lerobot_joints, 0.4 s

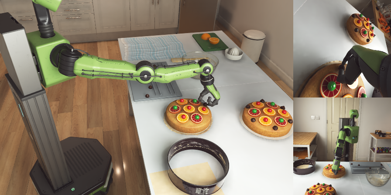R joints 71 35 24 -83 14, 595 -553 53, -31 17 -93, 61 -71 -34, 9, tips 17 28 107, 18 60 108, 7 44 67, -10 41 59. Torso joints 537. Base. Camera -296 -1197 907, 49 63 -61, 79 -62 0
{"j1.pos": 71.5, "j2.pos": 35.2, "j3.pos": 23.9, "j4.pos": -83.4, "j5.pos": 13.5, "grip.pos": 10, "thumb_x.pos": 17.3, "thumb_y.pos": 27.6, "thumb_z.pos": 106.8, "index_x.pos": 18.0, "index_y.pos": 60.2, "index_z.pos": 108.3, "middle_x.pos": 6.6, "middle_y.pos": 43.5, "middle_z.pos": 66.5, "ring_x.pos": -9.8, "ring_y.pos": 41.5, "ring_z.pos": 59.1, "t1.pos": 537.4, "forward.pos": 0.0, "left.pos": 0.0, "turn_left.pos": 0.0}

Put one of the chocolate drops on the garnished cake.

{"j1.pos": 71.3, "j2.pos": 35.1, "j3.pos": 22.7, "j4.pos": -81.9, "j5.pos": 14.2, "grip.pos": 6, "thumb_x.pos": 17.1, "thumb_y.pos": 29.3, "thumb_z.pos": 105.4, "index_x.pos": 18.5, "index_y.pos": 56.4, "index_z.pos": 106.6, "middle_x.pos": 6.6, "middle_y.pos": 43.5, "middle_z.pos": 67.1, "ring_x.pos": -9.8, "ring_y.pos": 41.3, "ring_z.pos": 59.2, "t1.pos": 537.4, "forward.pos": 0.0, "left.pos": 0.0, "turn_left.pos": 0.0}
